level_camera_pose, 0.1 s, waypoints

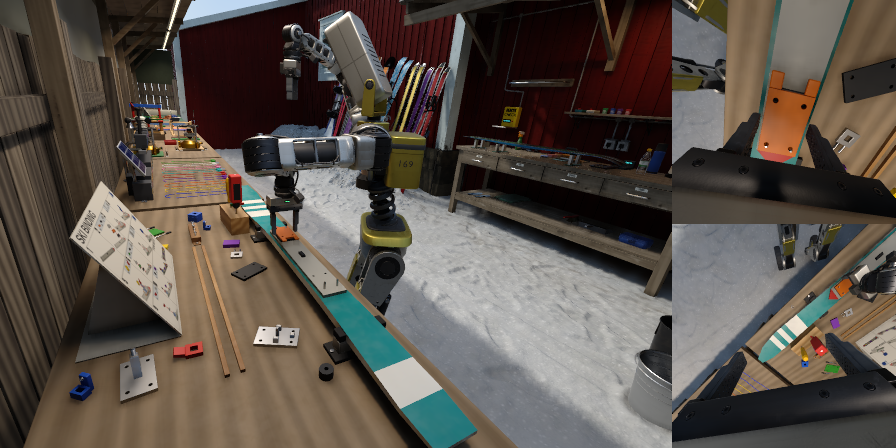R -167 -2 1329, 0 100 0, -4 0 -100, 110. L -151 421 1025, 0 100 1, -88 1 -47, 65. Base. Camera 515, 2 36 93, 100 -6 0
R458499582500600500496500400110 L462605506500600501412501453065 B500500500

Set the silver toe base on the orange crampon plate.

L464598487500600501421501439065
